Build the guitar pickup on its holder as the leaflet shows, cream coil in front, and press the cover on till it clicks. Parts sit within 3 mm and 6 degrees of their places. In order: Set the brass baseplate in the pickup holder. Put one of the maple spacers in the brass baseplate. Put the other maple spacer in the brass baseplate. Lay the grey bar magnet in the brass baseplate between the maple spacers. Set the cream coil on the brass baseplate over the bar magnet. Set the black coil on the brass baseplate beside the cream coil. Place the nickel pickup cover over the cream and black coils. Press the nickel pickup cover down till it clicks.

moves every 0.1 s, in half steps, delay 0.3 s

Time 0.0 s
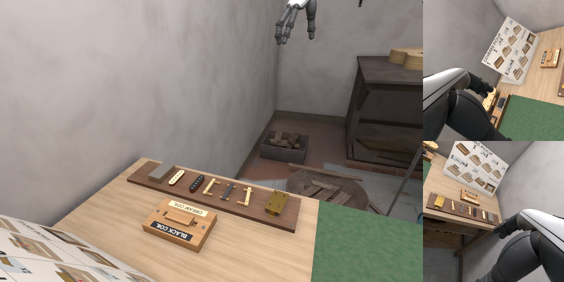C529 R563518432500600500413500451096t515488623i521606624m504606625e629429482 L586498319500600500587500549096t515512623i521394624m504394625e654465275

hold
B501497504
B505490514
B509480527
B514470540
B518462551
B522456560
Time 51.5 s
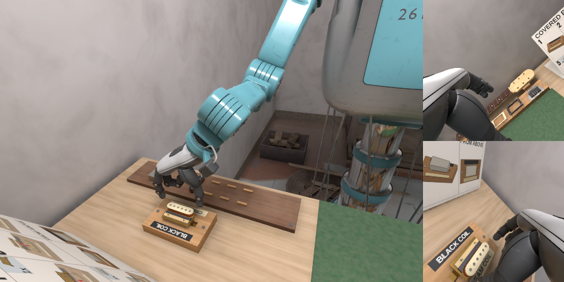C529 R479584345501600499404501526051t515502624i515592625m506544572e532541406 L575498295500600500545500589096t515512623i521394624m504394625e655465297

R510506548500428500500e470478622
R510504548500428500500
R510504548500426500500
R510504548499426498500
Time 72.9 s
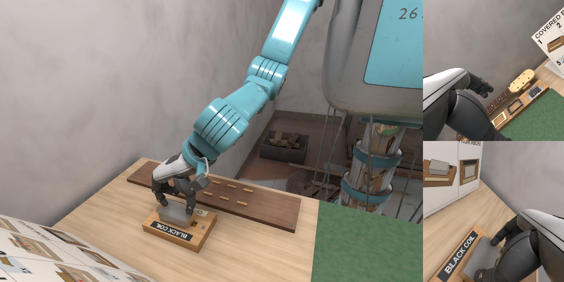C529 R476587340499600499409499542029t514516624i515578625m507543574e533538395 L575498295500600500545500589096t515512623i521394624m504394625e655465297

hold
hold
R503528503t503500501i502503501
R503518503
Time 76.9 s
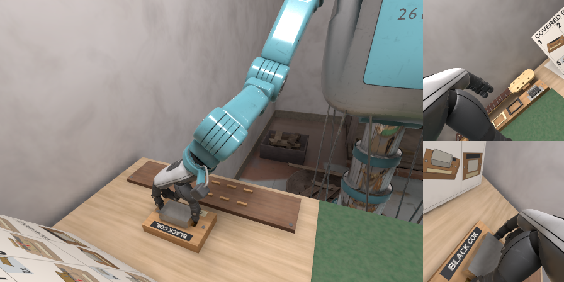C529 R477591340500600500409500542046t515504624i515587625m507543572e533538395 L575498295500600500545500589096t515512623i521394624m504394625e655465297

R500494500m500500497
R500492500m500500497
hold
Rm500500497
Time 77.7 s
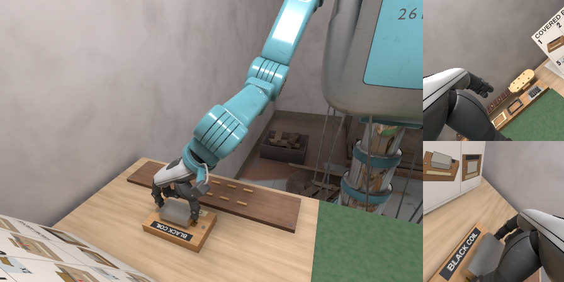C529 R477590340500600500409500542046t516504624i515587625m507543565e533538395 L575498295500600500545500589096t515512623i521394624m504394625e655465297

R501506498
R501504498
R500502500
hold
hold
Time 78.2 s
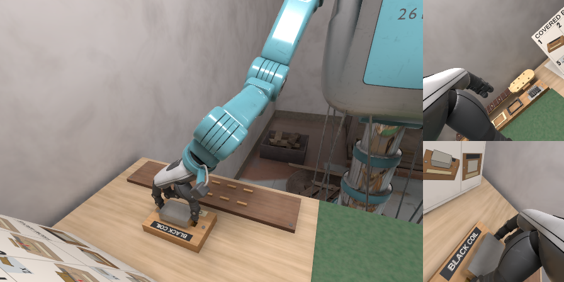C529 R476591340500600500409500542046t516504624i515587625m507544563e533538395 L575498295500600500545500589096t515512623i521394624m504394625e655465297

Rt500511500i500490500m500501500
Rt500504500i500496500m500501500
R500500500t500499500i500501500m500499500
Rt500499500m500499500
Rt500498500i500502500
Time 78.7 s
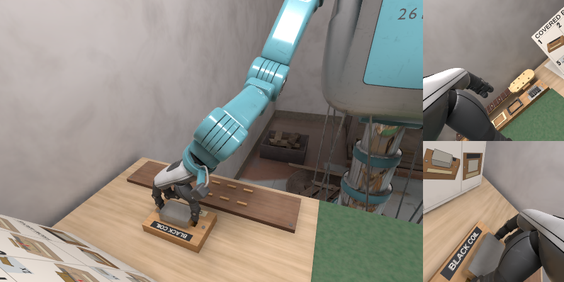C529 R476591340500600500409500542049t515502624i515589625m507544563e533538395 L575498295500600500545500589096t515512623i521394624m504394625e655465297

Rt500498500i500502500
Rt500495500i500506500m500500501
Rt500493500i500509500m500499506
Rt500495500
Rm500500506
Rm500500506
hold
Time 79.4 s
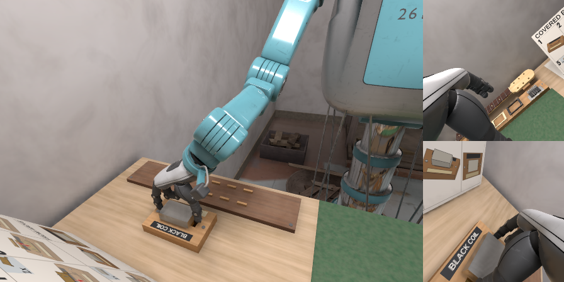C529 R476591340500600500409500542060t515496624i515598625m507543568e533538395 L575498295500600500545500589096t515512623i521394624m504394625e655465297

hold
hold
R500498500
R500492500
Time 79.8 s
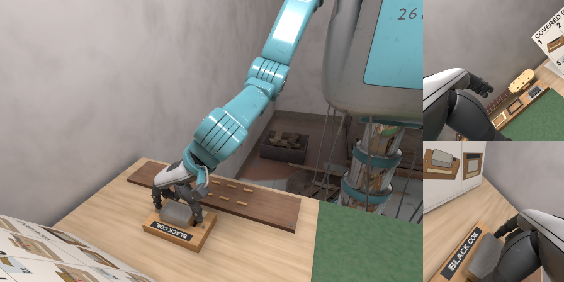C529 R476591340500600500409500542061t515495624i515599625m507543574e533538395 L575498295500600500545500589096t515512623i521394624m504394625e655465297

R500484500
R500472500
R501458502
R504446507
R507440514
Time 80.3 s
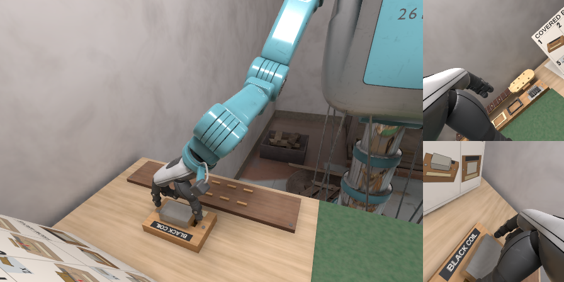C529 R477587340500600500409500542061t515495624i515599625m507543574e533538395 L575498295500600500545500589096t515512623i521394624m504394625e655465297

R510438523
R515438529
R512450524e489502520
R508466517
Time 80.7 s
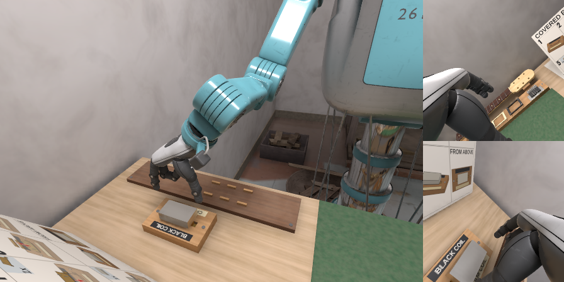C529 R478575343500600500409500542061t515495624i515599625m507543574e532539398 L575498295500600500545500589096t515512623i521394624m504394625e655465297

R504484509
hold
hold
hold
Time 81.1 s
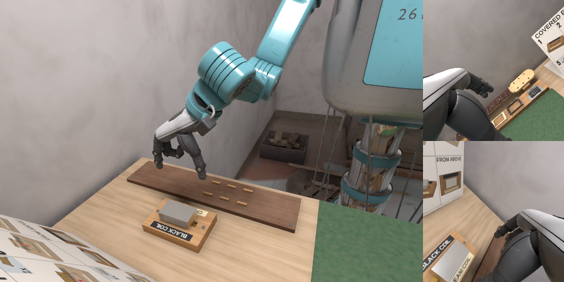C529 R480567346500600500409500542061t515495624i515599625m507543574e530539401 L575498295500600500545500589096t515512623i521394624m504394625e655465297

hold
hold
hold
hold
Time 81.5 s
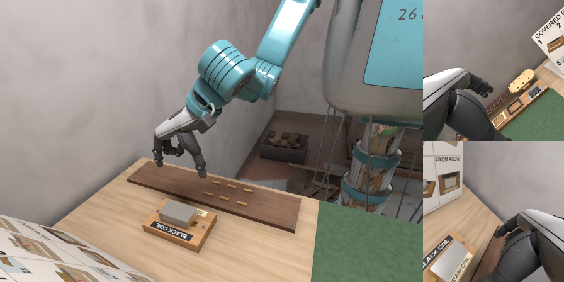C529 R480567347500600500409500542061t515495624i515599625m507543574e530539401 L575498295500600500545500589096t515512623i521394624m504394625e655465297

hold
hold
hold
hold
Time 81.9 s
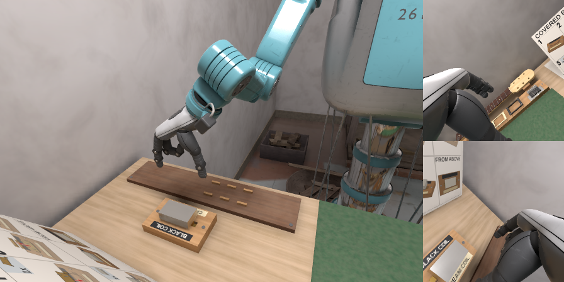C529 R480567347500600500409500542061t515495624i515599625m507543574e530539401 L575498295500600500545500589096t515512623i521394624m504394625e655465297

done
